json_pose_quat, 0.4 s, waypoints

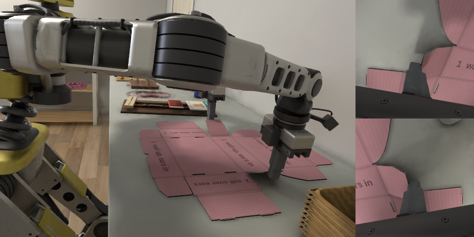R 548 -241 820, 0 11 -99, 7 -99 -11, 0. L 519 143 820, 1 -11 -99, 8 -99 11, 0. Base. Camera 215 -724 1098, 20 93 -30, 98 -18 8
{"right": {"position": [0.548, -0.241, 0.820], "rotation": [0.055, -0.998, -0.036, -0.001], "gripper": 0.000}, "left": {"position": [0.519, 0.143, 0.820], "rotation": [0.055, 0.998, 0.041, 0.003], "gripper": 0.000}, "base": [0.000, 0.000, 0.000]}

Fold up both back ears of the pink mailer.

{"right": {"position": [0.544, -0.190, 0.843], "rotation": [0.161, -0.986, -0.040, 0.007]}, "left": {"position": [0.523, 0.093, 0.843], "rotation": [0.159, 0.986, 0.040, 0.005]}}
